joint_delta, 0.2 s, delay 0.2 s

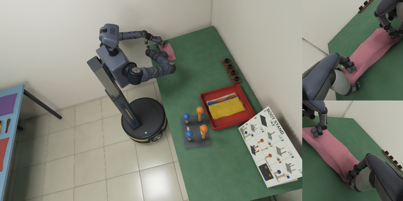R joints 62 5 -97 97 18 -99 105, 480 58 20, 13 -6 -99, 97 -20 14, 0, tips 13 37 124, 24 45 124, 6 50 123, -10 43 56, -22 42 51. L joints 33 54 -50 101 60 -41 -2, 547 223 21, 12 -9 -99, -78 60 -15, 34, tips 15 -22 125, 23 -71 126, 6 -72 126, -10 -40 65, -22 -39 59. Torso joints 695. Base. Camera -145 -1153 1489, 14 52 -84, 80 -56 -21

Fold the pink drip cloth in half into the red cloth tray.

Rt503516494i497494497m500497499r500500500l501499501 L521507501519504451517499t500500500i500500500m500500500r500500501l501500500 B500500500
